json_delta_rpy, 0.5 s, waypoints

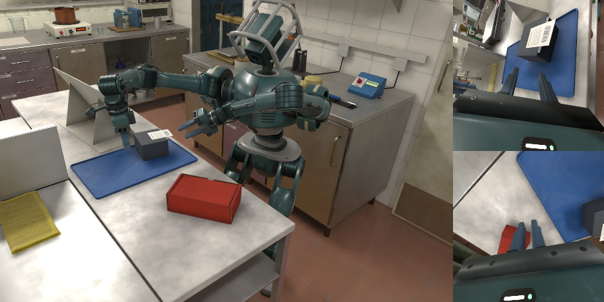R 572 -253 182, -2 14 -99, -67 -73 -8, 14. L 303 -212 132, 37 -79 -50, -52 27 -81, 40. Base. Camera 1304 500 751, -77 -40 -50, -48 88 3

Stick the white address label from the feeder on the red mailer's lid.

{"right": {"position": {"x": -0.2, "y": -0.3, "z": 0.2}}, "left": {"position": {"x": -37.3, "y": -74.1, "z": -41.2}, "rotation": {"roll": 1.7, "pitch": -2.0, "yaw": -1.6}}, "base": {"forward": 0.0, "left": 0.2, "turn_left": 0.0}}
